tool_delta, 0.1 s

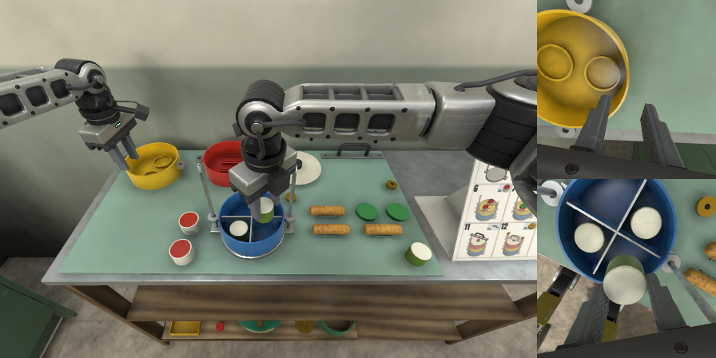R -6 369 282, 1 100 0, 72 -1 69, 40. L -355 395 448, 0 100 0, -17 0 -98, 32. Base. Head 0 46. Camera 518, 0 72 69, 100 0 0

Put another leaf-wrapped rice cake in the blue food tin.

R500500542500500500498 L500500500 B500500500
